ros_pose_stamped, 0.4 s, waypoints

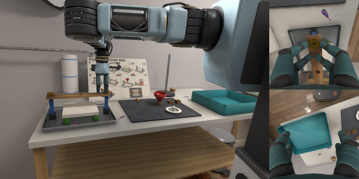R 441 -207 289, 0 0 -100, 0 100 0, 112, tips 19 -66 131, 19 66 131, -19 66 131, -19 -66 131. L 339 517 133, 0 0 -100, -97 -22 0, 23, tips 19 19 131, 19 -20 131, -19 -12 129, -19 10 129. Base. Camera -390 389 338, 96 -4 -26, -3 -100 6
right_pose: {position: {x: 0.4412, y: -0.2074, z: 0.2890}, orientation: {x: 0.000, y: -1.000, z: 0.001, w: 0.001}}
right_gripper: {position: 0.1117}
right_thumb: {thumb_x: 0.0186, thumb_y: -0.0659, thumb_z: 0.1312}
right_index: {index_x: 0.0186, index_y: 0.0657, index_z: 0.1312}
right_middle: {middle_x: -0.0186, middle_y: 0.0657, middle_z: 0.1312}
right_ring: {ring_x: -0.0186, ring_y: -0.0657, ring_z: 0.1312}
left_pose: {position: {x: 0.3386, y: 0.5169, z: 0.1327}, orientation: {x: -0.782, y: 0.623, z: 0.001, w: 0.001}}
left_gripper: {position: 0.0234}
left_thumb: {thumb_x: 0.0189, thumb_y: 0.0192, thumb_z: 0.1310}
left_index: {index_x: 0.0186, index_y: -0.0204, index_z: 0.1313}
left_middle: {middle_x: -0.0186, middle_y: -0.0120, middle_z: 0.1292}
left_ring: {ring_x: -0.0186, ring_y: 0.0098, ring_z: 0.1288}
base: {forward: 0.0000, left: 0.0000, turn_left: 0.000}

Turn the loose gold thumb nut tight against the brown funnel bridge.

right_pose: {position: {x: 0.4418, y: -0.2075, z: 0.2895}, orientation: {x: 0.000, y: -1.000, z: 0.000, w: 0.001}}
left_pose: {position: {x: 0.3304, y: 0.5111, z: 0.1327}, orientation: {x: -0.927, y: 0.375, z: 0.002, w: 0.000}}
left_gripper: {position: 0.0356}
left_thumb: {thumb_x: 0.0189, thumb_y: 0.0254, thumb_z: 0.1311}
left_index: {index_x: 0.0186, index_y: -0.0260, index_z: 0.1313}
left_middle: {middle_x: -0.0186, middle_y: -0.0217, middle_z: 0.1301}
left_ring: {ring_x: -0.0186, ring_y: 0.0210, ring_z: 0.1298}
base: {forward: 0.0001, left: 0.0001, turn_left: -0.001}
